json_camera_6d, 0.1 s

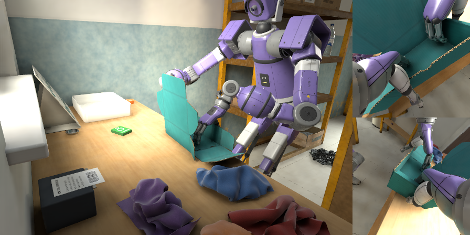R 15 41 1079, -4 93 36, 48 33 -81, 10, tips 15 35 124, 21 60 125, 4 60 125, -13 58 122. L 137 83 967, 7 92 38, 90 -22 38, 96, tips 15 17 121, 21 -110 122, 4 -110 123, -13 -111 120. Base. Camera 1155, 2 -94 -33
{"right": {"position": [0.015, 0.041, 1.079], "rotation": [0.876, -0.139, 0.462, 0.480, 0.335, -0.811], "gripper": 0.010, "thumb": [0.015, 0.035, 0.124], "index": [0.021, 0.060, 0.125], "middle": [0.004, 0.060, 0.125], "ring": [-0.013, 0.058, 0.122]}, "left": {"position": [0.137, 0.083, 0.967], "rotation": [-0.432, -0.315, 0.845, 0.899, -0.224, 0.376], "gripper": 0.096, "thumb": [0.015, 0.017, 0.121], "index": [0.021, -0.110, 0.122], "middle": [0.004, -0.110, 0.123], "ring": [-0.013, -0.111, 0.120]}, "base": [0.000, 0.000, 0.000]}

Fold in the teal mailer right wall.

{"right": {"position": [0.014, 0.040, 1.078], "rotation": [0.876, -0.145, 0.459, 0.481, 0.314, -0.818], "gripper": 0.009, "thumb": [0.015, 0.035, 0.124], "index": [0.020, 0.060, 0.125], "middle": [0.004, 0.061, 0.125], "ring": [-0.013, 0.060, 0.122]}, "left": {"position": [0.142, 0.093, 0.971], "rotation": [-0.436, -0.314, 0.843, 0.892, -0.274, 0.359], "gripper": 0.096, "thumb": [0.015, 0.016, 0.121], "index": [0.022, -0.110, 0.122], "middle": [0.003, -0.102, 0.126], "ring": [-0.013, -0.110, 0.119]}, "base": [0.000, 0.000, 0.000]}
